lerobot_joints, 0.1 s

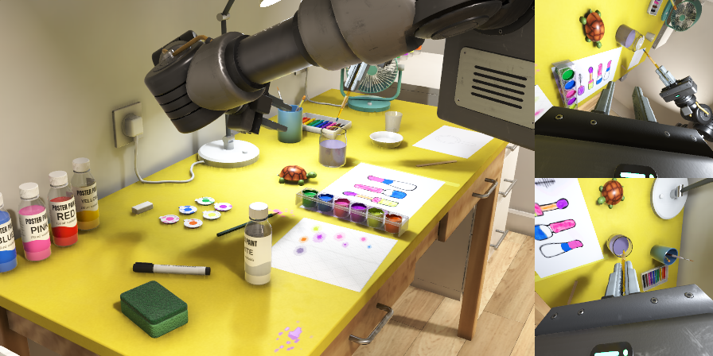R joints 93 24 -106 77 -59 -4 -151, 677 -180 203, 31 14 -94, 86 39 34, 6. L joints 59 24 -61 63 -57 22 -45, 625 54 178, 5 -88 -47, 27 -44 86, 33. Torso joints 771. Camera -398 806 591, 75 -53 -40, -57 -82 1
{"right_j1.pos": 92.6, "right_j2.pos": 23.6, "right_j3.pos": -105.6, "right_j4.pos": 76.6, "right_j5.pos": -58.7, "right_j6.pos": -4.1, "right_j7.pos": -150.7, "right_grip.pos": 5, "left_j1.pos": 59.3, "left_j2.pos": 23.7, "left_j3.pos": -60.6, "left_j4.pos": 62.6, "left_j5.pos": -57.1, "left_j6.pos": 21.9, "left_j7.pos": -44.6, "left_grip.pos": 30, "t1.pos": 770.7}

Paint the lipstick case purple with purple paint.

{"right_j1.pos": 91.0, "right_j2.pos": 21.0, "right_j3.pos": -106.5, "right_j4.pos": 70.5, "right_j5.pos": -56.8, "right_j6.pos": -2.8, "right_j7.pos": -153.6, "right_grip.pos": 0, "left_j1.pos": 59.3, "left_j2.pos": 23.7, "left_j3.pos": -60.6, "left_j4.pos": 62.6, "left_j5.pos": -57.1, "left_j6.pos": 21.8, "left_j7.pos": -44.5, "left_grip.pos": 30, "t1.pos": 770.6}
